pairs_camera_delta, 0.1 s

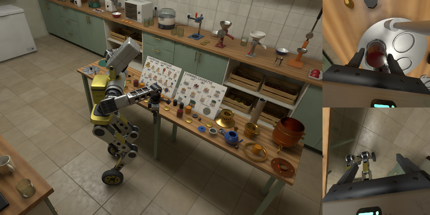R -43 56 1352, -5 78 63, 5 63 -78, 110. L -439 -439 2324, -5 77 63, -89 26 -38, 65. Base. Camera 1195, 5 -78 -63

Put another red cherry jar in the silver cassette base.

R: position x=+0 y=+0 z=+0 | L: position x=-1 y=+2 z=+0 rotation rx=+0.2 ry=+0.0 rz=+0.0 grip=+2 | base forward=+0 left=+0 turn_left=+0.0
